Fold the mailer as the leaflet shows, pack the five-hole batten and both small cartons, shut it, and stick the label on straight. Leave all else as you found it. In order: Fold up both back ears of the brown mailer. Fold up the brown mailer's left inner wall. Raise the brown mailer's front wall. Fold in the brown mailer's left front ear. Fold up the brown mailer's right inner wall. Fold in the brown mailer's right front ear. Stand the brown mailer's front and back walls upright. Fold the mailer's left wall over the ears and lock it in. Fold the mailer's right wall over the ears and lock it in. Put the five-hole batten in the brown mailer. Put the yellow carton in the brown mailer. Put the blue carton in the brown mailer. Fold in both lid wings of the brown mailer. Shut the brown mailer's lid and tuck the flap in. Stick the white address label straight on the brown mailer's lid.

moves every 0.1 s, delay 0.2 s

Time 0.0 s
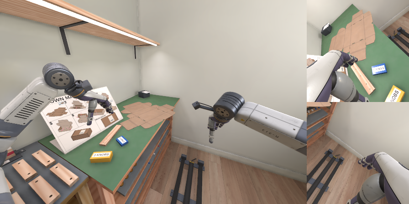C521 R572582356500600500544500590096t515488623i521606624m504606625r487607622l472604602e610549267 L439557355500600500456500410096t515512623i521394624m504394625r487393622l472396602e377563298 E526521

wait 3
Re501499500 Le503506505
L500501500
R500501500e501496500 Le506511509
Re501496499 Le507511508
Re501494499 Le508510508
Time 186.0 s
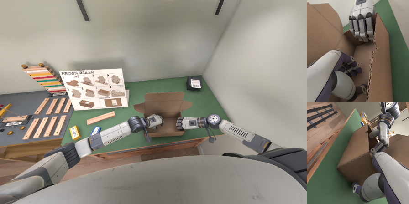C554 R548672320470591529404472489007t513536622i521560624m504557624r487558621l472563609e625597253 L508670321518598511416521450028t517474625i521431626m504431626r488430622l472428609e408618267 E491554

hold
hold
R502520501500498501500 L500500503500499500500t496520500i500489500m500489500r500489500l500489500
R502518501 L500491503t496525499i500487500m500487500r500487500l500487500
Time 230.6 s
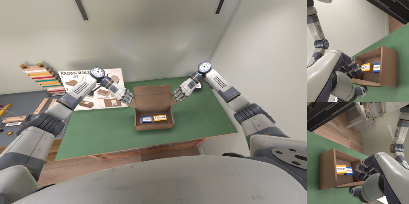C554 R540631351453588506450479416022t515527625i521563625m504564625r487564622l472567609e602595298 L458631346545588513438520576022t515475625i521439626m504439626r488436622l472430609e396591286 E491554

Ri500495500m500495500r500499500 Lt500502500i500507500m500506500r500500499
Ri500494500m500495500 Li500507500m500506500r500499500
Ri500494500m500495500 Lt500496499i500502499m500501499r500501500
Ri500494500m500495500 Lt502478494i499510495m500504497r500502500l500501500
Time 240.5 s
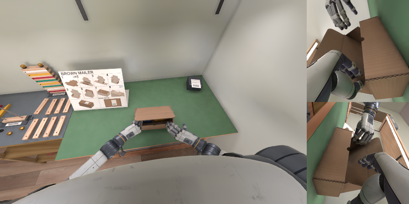C554 R536649312479531593404473488096t515488623i521606624m504606625r488607621l472601604e623596226 L474650322507530595403526499000t514463622i520453624m503450624r488448620l473435608e397620215 E491554

R519489531483512497500
R515488535480513496500
R510489535479514496500
R503490533479514497500
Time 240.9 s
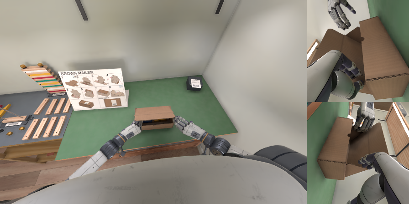C554 R547646319489545588403475501096t515488623i521606624m504606625r488607621l472601604e626590225 L474650322507530595403525499000t514463622i520452624m503450624r488448620l473435608e397620214 E491554

R497492529479514497500
R493492528478513497500 Li498526484m502511493
R491494527478514496500
R490494527478514496500
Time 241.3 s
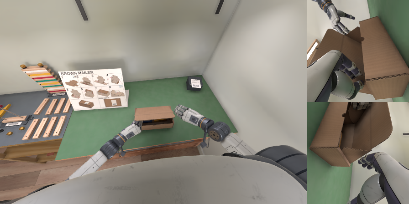C554 R549643332507568573405483525096t515488623i521606624m504606625r488607621l472602604e612607223 L474650322507530595403525499000t514463622i520453624m503450624r488448620l473435608e397620215 E491554

R490495527478514496500 Lm500509495
R490495527479513497500
R487496524479513497500
R482497520478513497500e462508562
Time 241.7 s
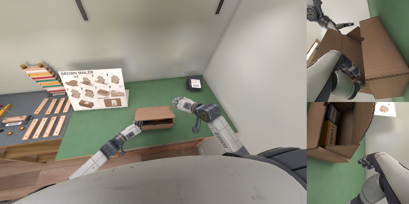C554 R546641341521586547411497546096t515488623i521606624m504606625r488607621l472602604e597623242 L474650322507530595403525499000t514464623i520453624m506451624r488448620l473435608e397620214 E491554

R477499516478514496500
R472500513478514496500 Lt504468484r501506497
R470501511479514496500
R470502510479513497500
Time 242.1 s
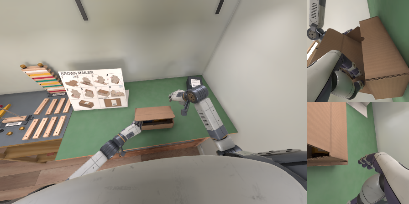C554 R540640348531594516421516559096t515488623i521606624m504606625r488607621l472602604e583626267 L474650322507530595403526499000t515464623i520453624m507451624r488448620l473435608e397620214 E491554

R470503509480513497500e463489540
R468504508480512497500e473484539
R468506504483511497500e482482534
R467508500485510498500e487483528
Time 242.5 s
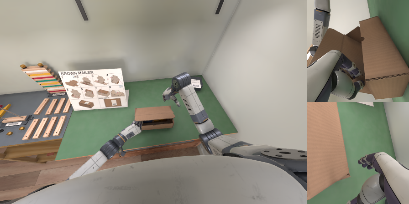C554 R529641351535592483434537565096t515488623i521606624m504606625r488607621l472602604e567624285 L474650322507530595403526499000t515464623i520453624m507451624r488448620l473435608e398620214 E491554

R465510495486509499500e487485523
R464511494487508499500e486485520
R468511493489507499500e488488516
R472511493493505501500e492492510
